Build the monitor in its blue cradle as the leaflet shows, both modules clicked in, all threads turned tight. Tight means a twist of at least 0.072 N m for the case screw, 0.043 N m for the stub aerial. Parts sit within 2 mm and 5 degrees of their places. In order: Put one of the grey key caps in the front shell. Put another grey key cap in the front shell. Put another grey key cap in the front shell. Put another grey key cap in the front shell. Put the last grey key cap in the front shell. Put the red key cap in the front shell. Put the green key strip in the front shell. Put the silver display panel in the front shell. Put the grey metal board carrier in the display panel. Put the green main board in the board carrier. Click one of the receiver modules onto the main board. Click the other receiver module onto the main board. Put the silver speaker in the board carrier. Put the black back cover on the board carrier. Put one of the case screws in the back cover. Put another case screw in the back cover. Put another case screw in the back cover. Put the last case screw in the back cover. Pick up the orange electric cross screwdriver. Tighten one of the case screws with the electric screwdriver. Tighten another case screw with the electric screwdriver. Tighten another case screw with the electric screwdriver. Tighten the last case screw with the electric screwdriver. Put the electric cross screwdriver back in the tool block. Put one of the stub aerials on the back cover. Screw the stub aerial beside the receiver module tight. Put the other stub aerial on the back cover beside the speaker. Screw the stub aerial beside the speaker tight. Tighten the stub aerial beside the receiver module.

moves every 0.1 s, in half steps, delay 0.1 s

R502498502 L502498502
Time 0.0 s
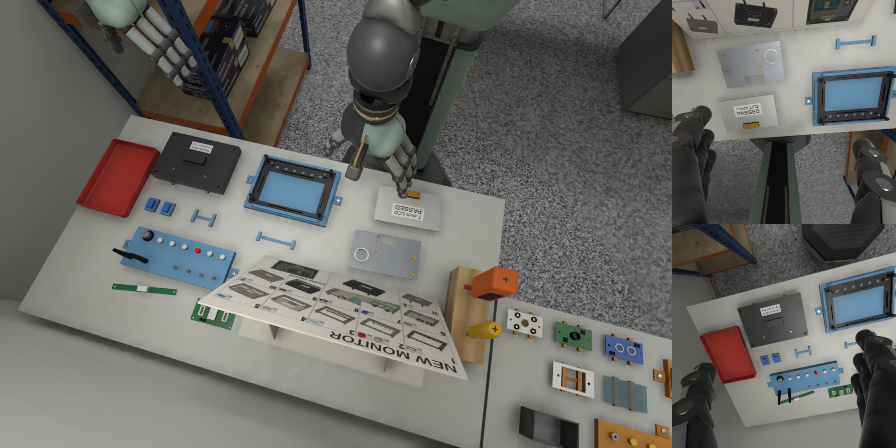C570 R413610372500600500590500457126t500425645i523574647m500574647r477574647e430526444 L509624324500600500409500542126t500576645i523426647m500426647r477426647e581525330

L516506500500490500500
L534516498500476500500
L557528497500462500500
L577540497500448500500
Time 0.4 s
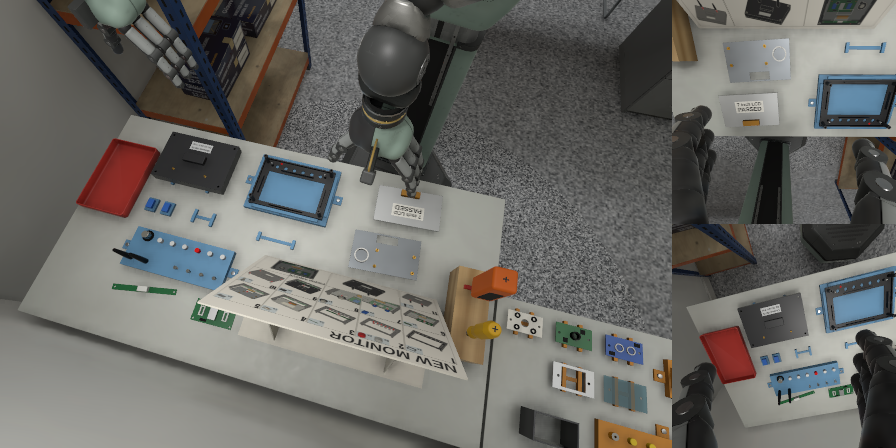C570 R413610372500600500590500457126t500425645i523574647m500574647r477574647e430526444 L518629323500600500402500521126t500576645i523426647m500426647r477426647e587528326

L589546496500438500500
L589546496500434500500
L588546499500436500500e566532475
L590548498500436498500e567530481
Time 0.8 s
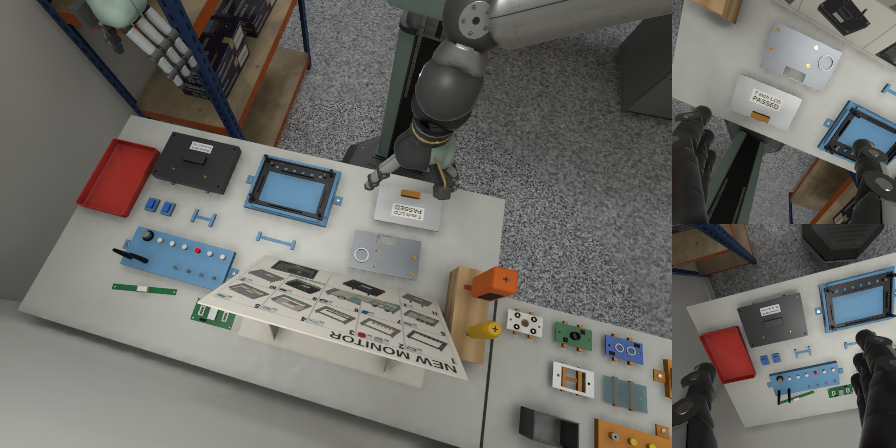C570 R413610372500600500590500457126t500425645i523574647m500574647r477574647e430526444 L537640322499600500404499472126t500576645i523426647m500426647r477426647e603535319

L591548496500434498500e570534482
L589548496500434500500e571538486
L592550498500434500500
L589548496500436498500
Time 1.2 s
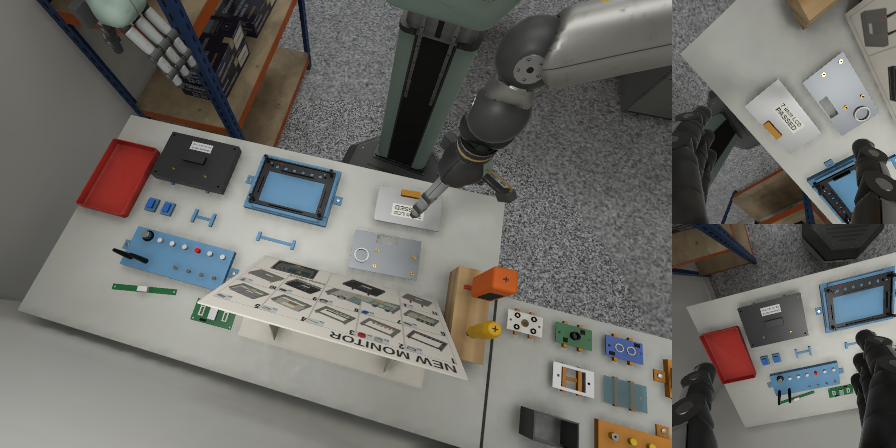C570 R413610372500600500590500457126t500425645i523574647m500574647r477574647e430526444 L554650322499600500425500434126t500576645i523426647m500426647r477426647e620543316

L590548498500434498500e581558496
L589546496498436498500e586564501
L577540497500446500500
L564534500500454500500
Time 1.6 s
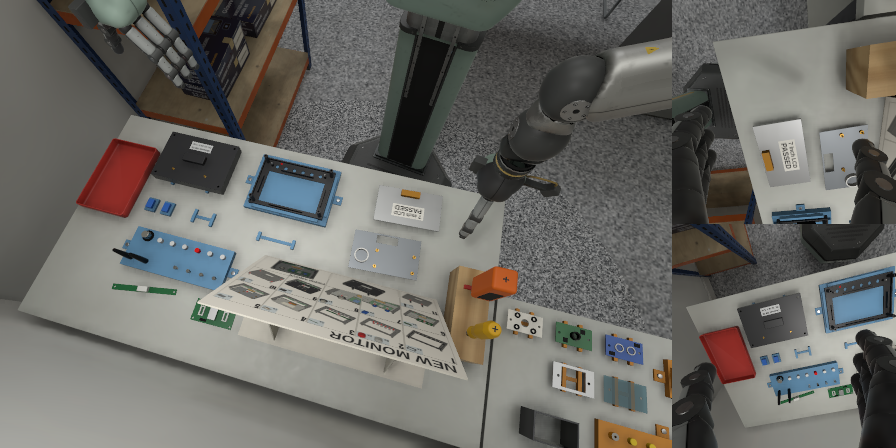C570 R413610372500600500590500457126t500425645i523574647m500574647r477574647e430525444 L573660321500600500464500407126t500576645i523426647m500426647r477426647e638555317

L541522499500470498500
hold
hold
L498498502
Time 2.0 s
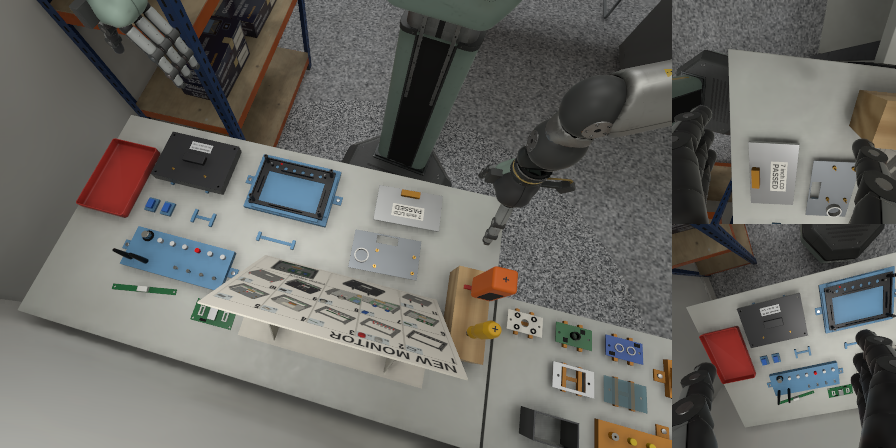C570 R413610372500600500590500457126t500425645i523574647m500574647r477574647e430525444 L578663320500600500476500403126t500576645i523426647m500426647r477426647e642558318

hold
R505492503 L502492502
R505478503e501480496 L502478502e498478500
R502462502e501464494 L500464502e498462498
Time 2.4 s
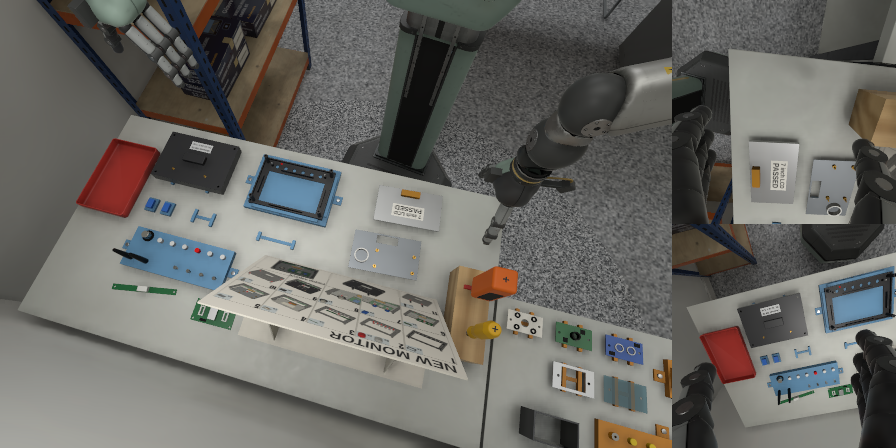C570 R413608372500600500590500457126t500425645i523574647m500574647r477574647e430524444 L578661320500600500476500403126t500576645i523426647m500426647r477426647e643556318

R500452502e501456494 L500454502e498456498
R500454502e501458494 L503454503e500458500
R500456502e501458494 L500456502e498458498
R502472502e497466495 L500472502e495468497
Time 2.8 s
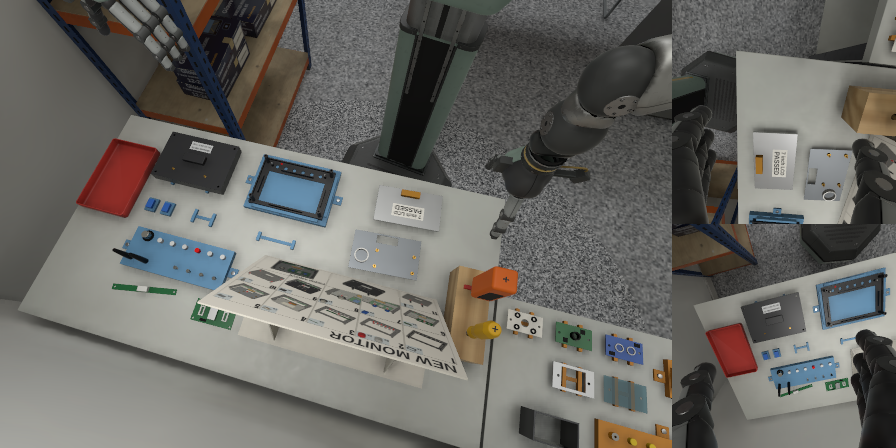C570 R413597372500600500590500457126t500425645i523574647m500574647r477574647e430514444 L578650320500600500476500403126t500576645i523426647m500426647r477426647e643546318

R502488502
hold
hold
hold
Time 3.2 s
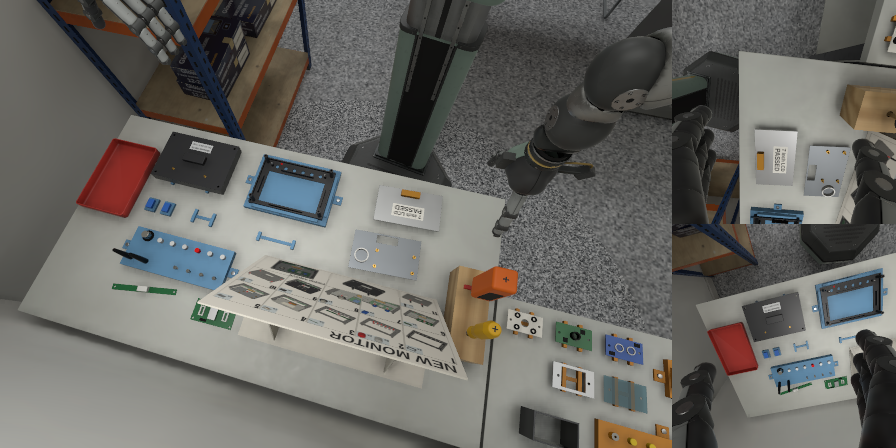C570 R413597372500600500590500457126t500425645i523574647m500574647r477574647e430512444 L577650320500600500476500403126t500576645i523426647m500426647r477426647e642545318

hold
B501499500
B505494503
B513486507
B522476511
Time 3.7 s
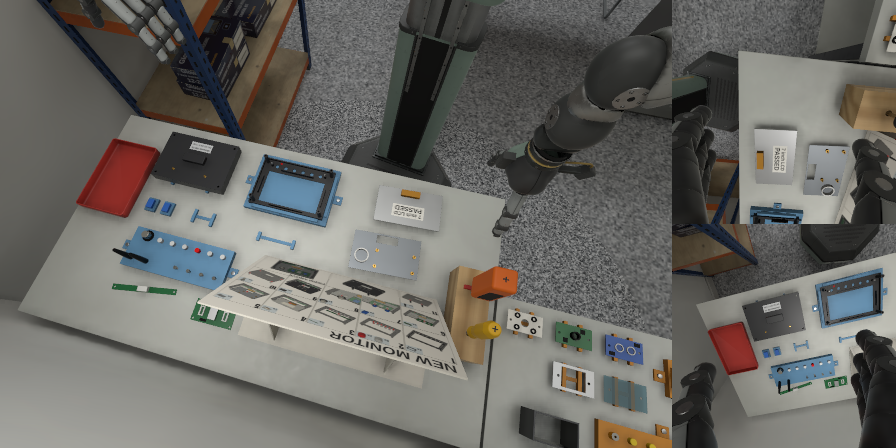C570 R412596371499600500591500458126t500425645i523574647m500574647r477574647e426512442 L577650320500600500477500403126t500576645i523426647m500426647r477426647e640545318

B530468514
B535462517
B540458519
B542455520
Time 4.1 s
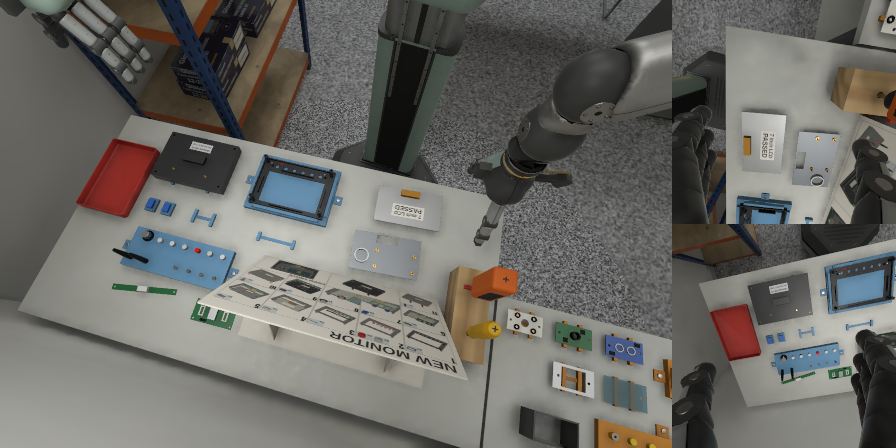C570 R395597357500600500593500462126t500425645i523574647m500574647r477574647e405512427 L562650314500600500481500402126t500576645i523426647m500426647r477426647e624545315

B543454521
B542455521
B540458520
B537461518
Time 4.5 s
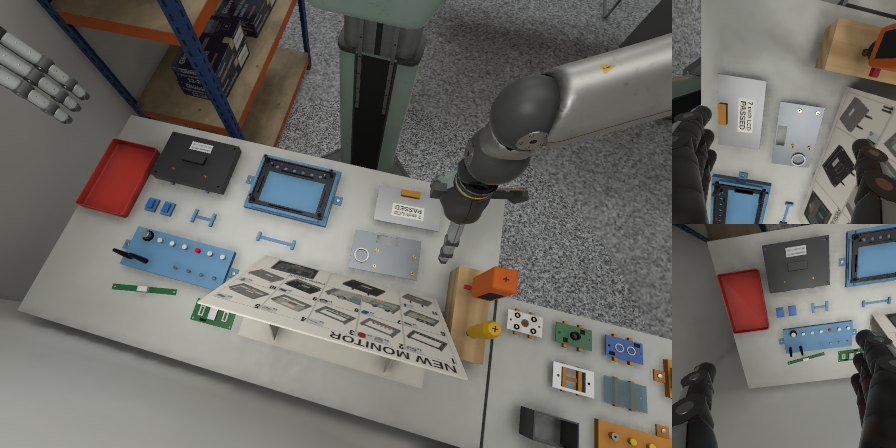C570 R372597336500600500595500469126t500425645i523574647m500574647r477574647e380512410 L542650305501600500488500401126t500576645i523426647m500426647r477426647e607544310

B532466516
B524474512
B517482508
B508490504
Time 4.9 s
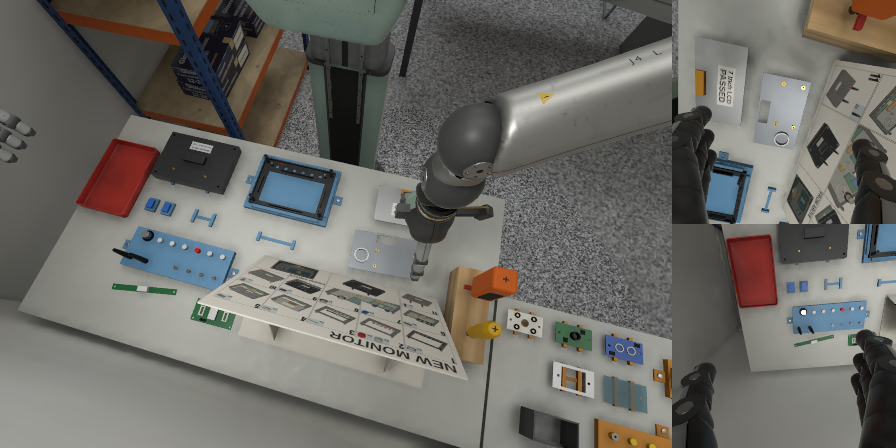C570 R360597323500600500596500472126t500425645i523574647m500574647r477574647e365512398 L531650299501600500492501400126t500576645i523426647m500426647r477426647e596545307

hold
hold
hold
hold
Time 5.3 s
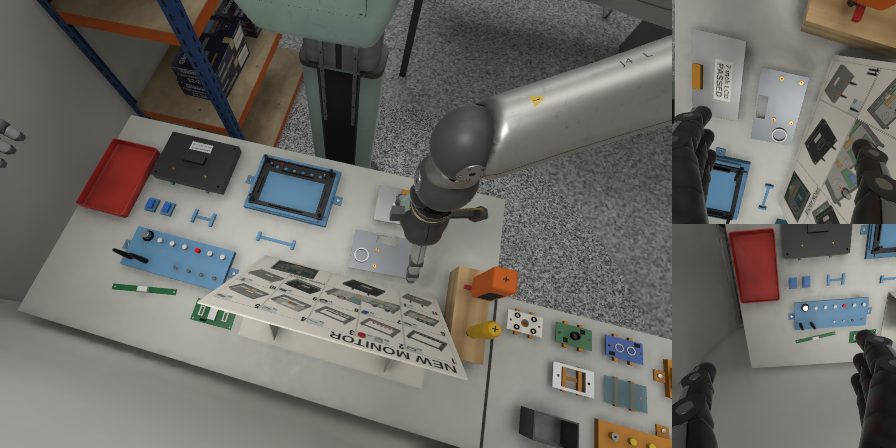C570 R361596323500600500596500473126t500425645i523574647m500574647r477574647e365512397 L531649299500600500492500400126t500576645i523426647m500426647r477426647e595544307

hold
hold
hold
hold
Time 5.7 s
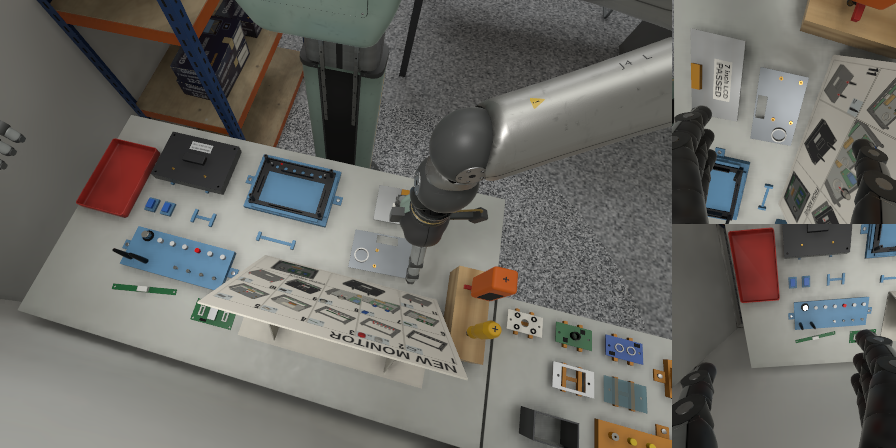C570 R360597322500600500596500473126t500425645i523574647m500574647r477574647e365512397 L530650299501600500492501400126t500576645i523426647m500426647r477426647e595544307

hold
hold
Ri500503499r500503499
Ri500511495r500511495
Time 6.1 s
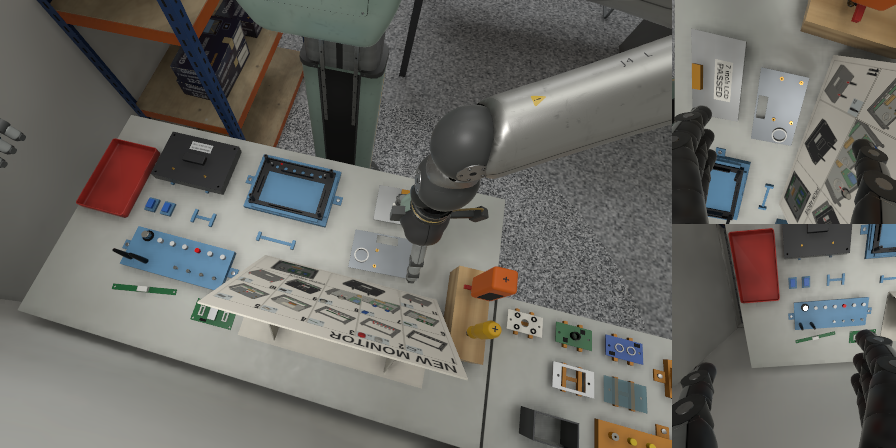C570 R360597323500600500596500473126t500425645i523574647m500574647r477574647e365512397 L531650299500600500492500400126t500576645i523426647m500426647r477426647e595544307

Ri500520489r500520489
Ri500519489r500519489
Ri500516489r500516489
Ri500511491r500511491
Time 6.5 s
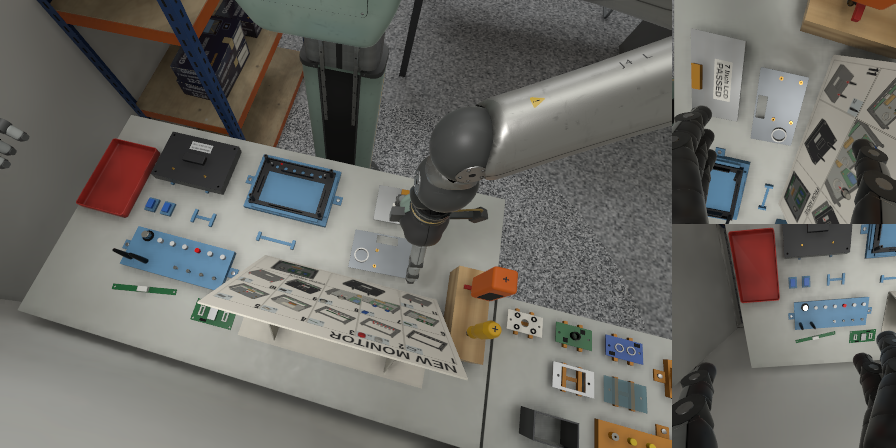C570 R360597323500600500596500473126t500424645i523595635m500574647r477595635e365512397 L531650299500600500492500400126t500576645i523426647m500426647r477426647e595544307

Ri500507494r500507494
hold
hold
hold
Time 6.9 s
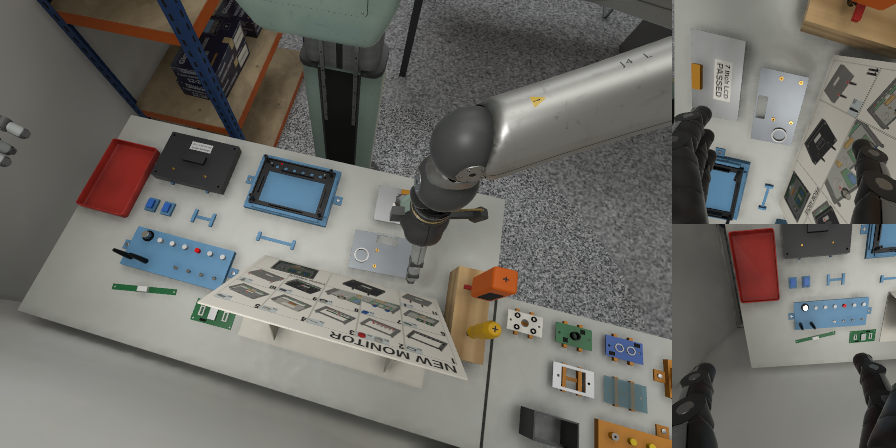C570 R360597323500600500596500473126t500424645i523602629m500574647r477602629e365512397 L531650299500600500492500400126t500576645i523426647m500426647r477426647e595544307

R497500505
R492502508498500498500
R486504511495498497500
R481506515493498497500
R475510518493498495500e489512525
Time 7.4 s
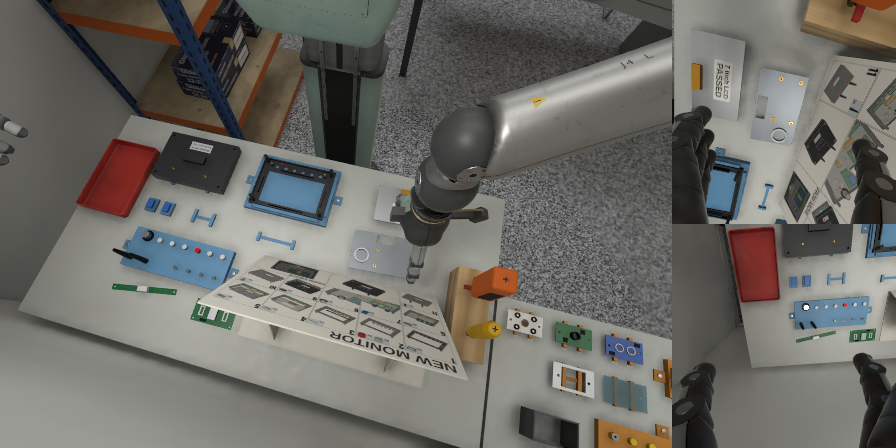C570 R357598324502600497596498473126t500424645i523602629m500574647r477602629e362515401 L531650299500600500492500400126t500576645i523426647m500426647r477426647e595544307

R470516523492498494500e489514531
R470520523490496494500e484522537
R471526525488494492500e478532540
R473532525488494491500e477538542
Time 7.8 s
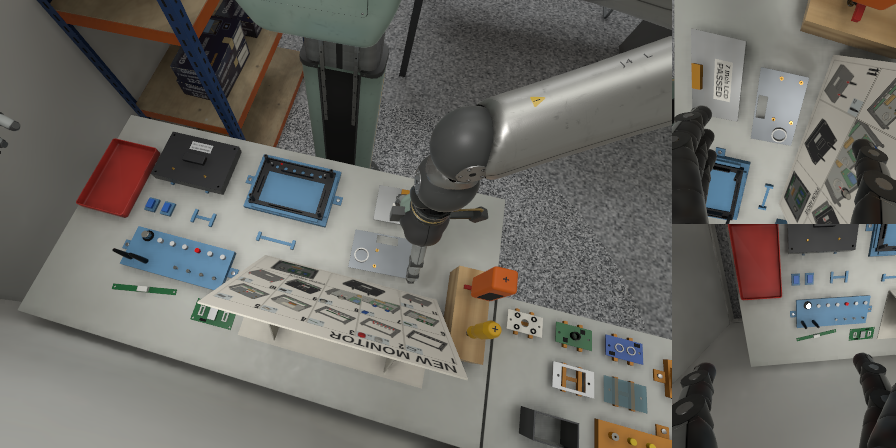C570 R351602328506599491597492476126t500424645i523602629m500574647r477602629e359520410 L531650299500600500492500400126t500576645i523426647m500426647r477426647e595544307

R475538526488494491500e477544544
R481546525486494491500e477552544
R489554523485494489500e477560544
R498560519485492487500e478566538
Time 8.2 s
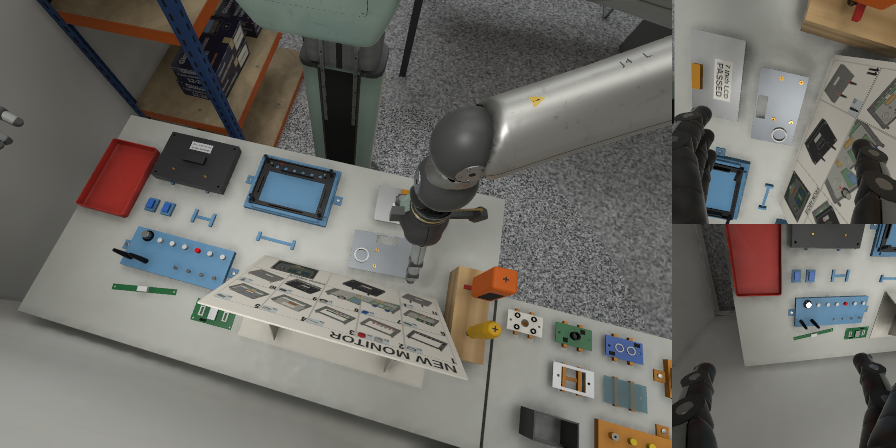C570 R346611333515597482597482482126t500424645i523602629m500574647r477602629e353532420 L531650299500600500492500400126t500576645i523426647m500426647r477426647e595545307

R507566513484490485500
R520572506486490485500
R533576501488490484500e482582519
R546574494488490484500e485584507
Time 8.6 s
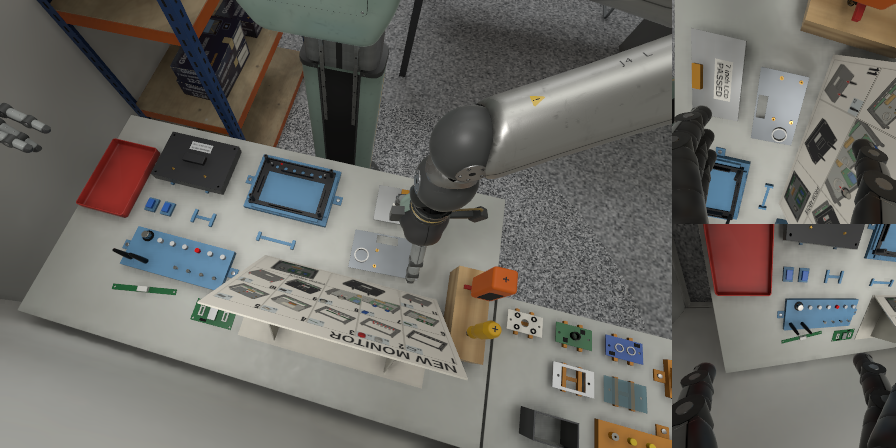C570 R349627335528592473595469492126t500424645i523602629m500574647r477602629e349548426 L531650299500600500492500400126t500576645i523426647m500426647r477426647e595544307

R559572487490486482500e485586497
R573570479490484482500e486590485
R588568470490480484500e492592473
R600562461489476486500e495588460
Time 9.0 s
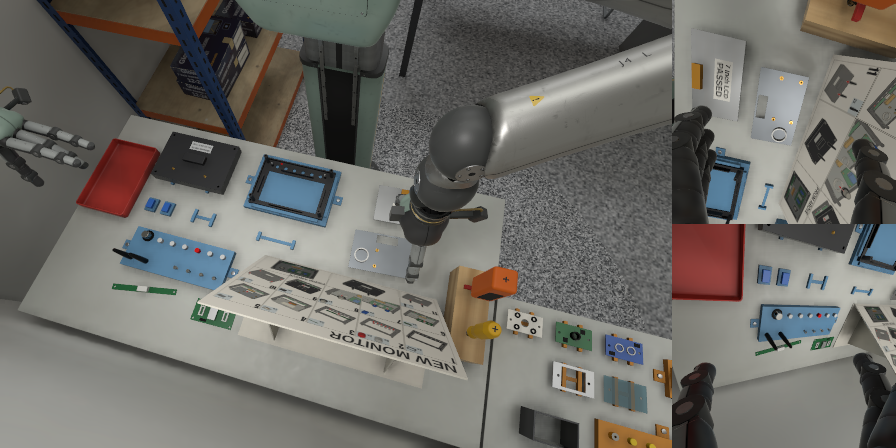C570 R363643330543585470590456505126t500424645i523602629m500574647r477602629e347567423 L531649299500600500492500400126t500576645i523426647m500426647r477426647e595544307

R609558457489472486500e498578447
R618548453489468488500e501570432
R620536452490466492500e505558423
R626530457488464494500e508548416
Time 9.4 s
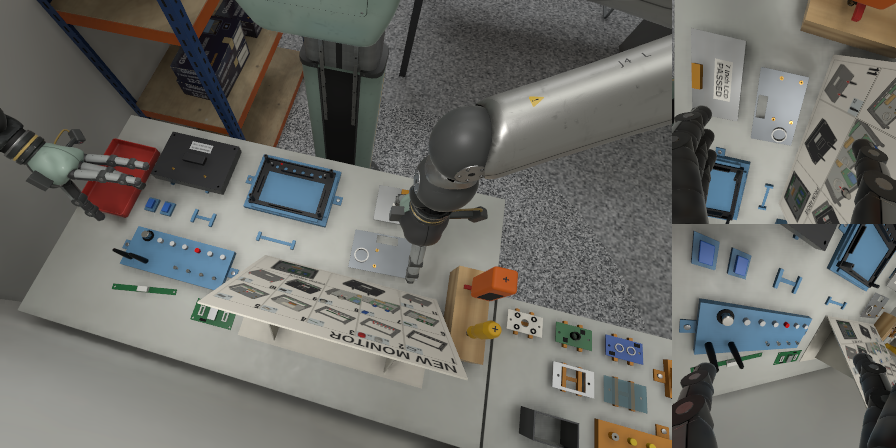C570 R387656320558578475581449529126t500424645i523602629m500574647r477602629e347582409 L531650299500600500492500400126t500576645i523426647m500426647r477426647e595544307

R628524461487460497500e512538407
R622516466488458501500e517526404
R617512472489458505500e522514397
R608512480488456509500e524500398
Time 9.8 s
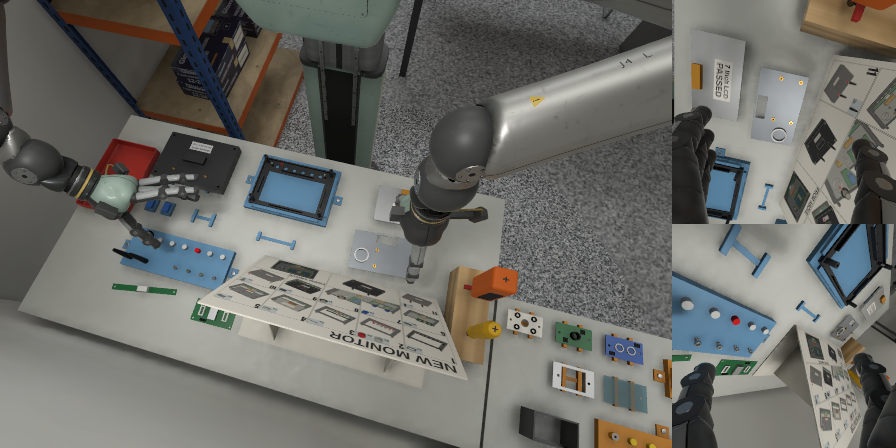C570 R414661312565575488567452557126t500424645i523602629m500574647r477602629e350588389 L531649299500600500492500400126t500576645i523426647m500426647r477426647e595544307

R595510487488456511500e528488397
R580508492489458513500e531478403
R567508495487458517500e535470408
R553508498488458521500e538464414
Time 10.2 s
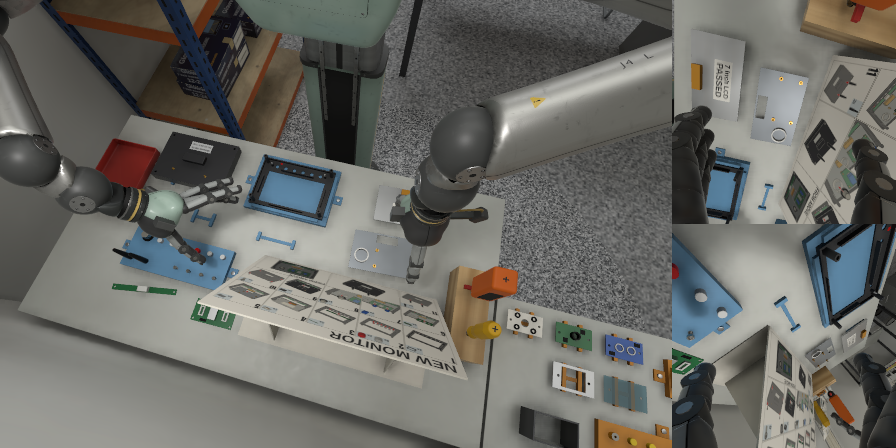C570 R434664309559581502548463580126t500424645i523602629m500574647r477602629e357584368 L531650299500600500492500400126t500576645i523426647m500426647r477426647e595544307

R535508500488462521500e538456422
R522510499489464523500e540446425
R508508498491466525500e542446433
R495506497491468525500e542444441
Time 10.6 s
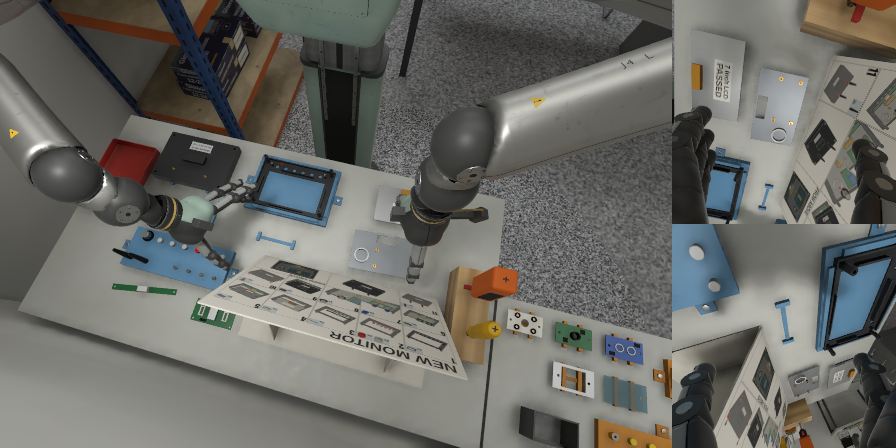C570 R440667308541591511525478594126t500424645i523602629m500574647r477602629e365573352 L531650299500600500492500400126t500576645i523426647m500426647r477426647e595545307

R485504495491470525500e540444450
R478500493491474525500e538446459
R474498492491476525500e537450465
R471496490493478522500e538452469
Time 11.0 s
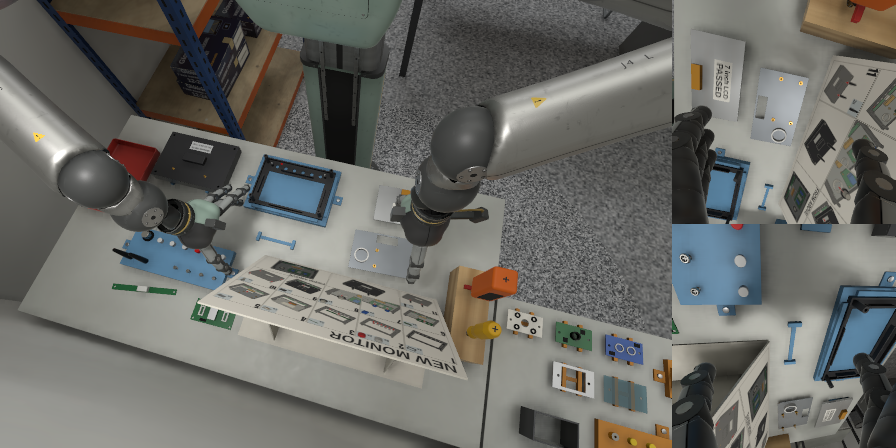C570 R436667306523597511509486599126t500424645i523602629m500574647r477602629e373561344 L531650299500600500492500400126t500576645i523426647m500426647r477426647e595544307

R469496491494482520500e532458476
R469494491494486520500e529460481
R472492492496488517500e527468484
R476492493497490513500e524476486
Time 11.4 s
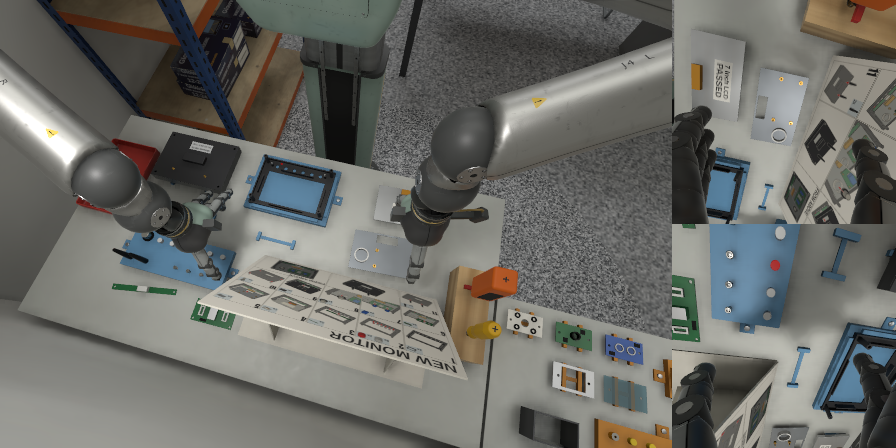C570 R429666304507599509498491600126t500424645i523602629m500574647r477602629e379552340 L531650299500600500492500400126t500576645i523426647m500426647r477426647e595545307

R480494494496492511500e518480490
R485496497498496509500e513488493
R492496500499498504500e507492496
hold
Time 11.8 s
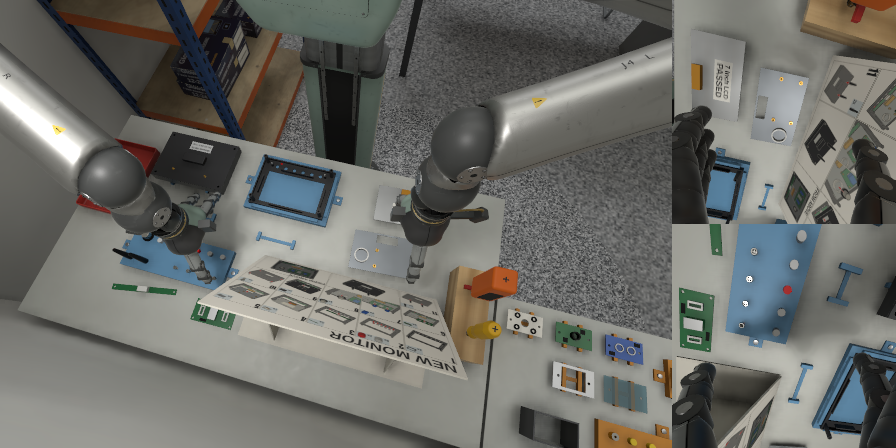C570 R425665302500600507494493600126t500424645i523602629m500574647r477602629e382549338 L531650299500600500492500400126t500576645i523426647m500426647r477426647e595545307

hold
hold
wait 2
R501498504
hold
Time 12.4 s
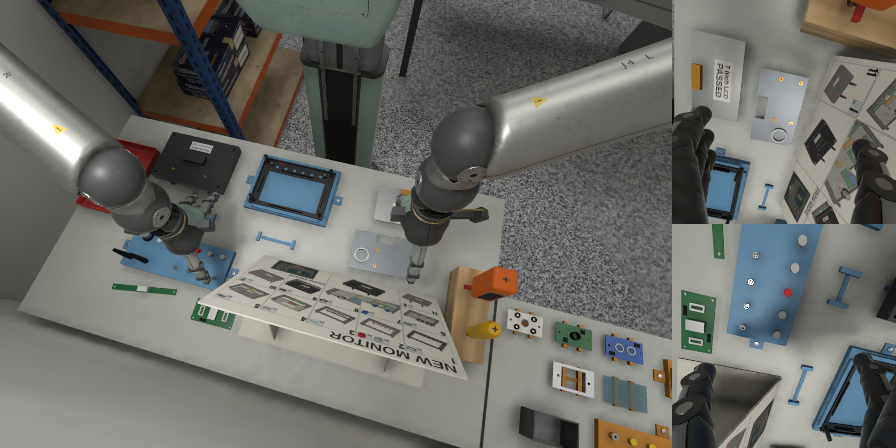C570 R425665302499600507494493600126t500424645i523602629m500574647r477602629e382549338 L531650299500600500492500400126t500576645i523426647m500426647r477426647e595544307

R499498504
hold
R498498502
R498502502t500502500m500499500
R500518502t500505500m500495500
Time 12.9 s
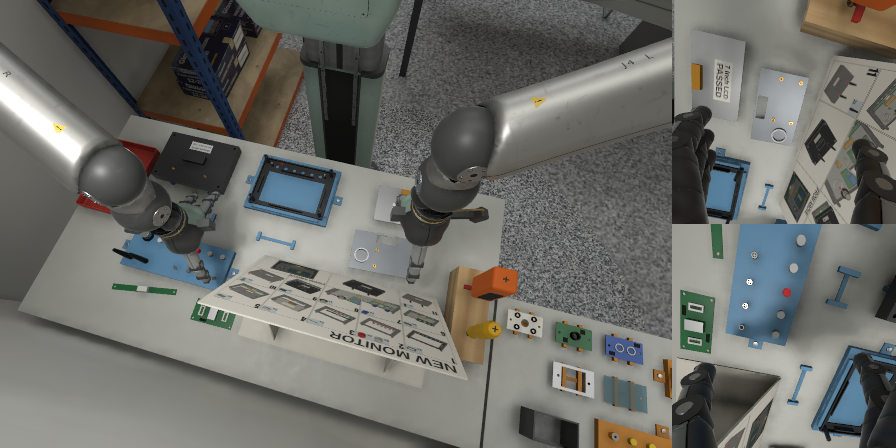C570 R425665302499600507494493600126t500425645i523602629m500573647r477602629e382549338 L531650299500600500492500400126t500576645i523426647m500426647r477426647e595544307

R500536502t500508500m500492500e500538492
R500556502t500510500m500490500e500560490
R498570502t500510500m500490500
R498564502t500509500m500490500
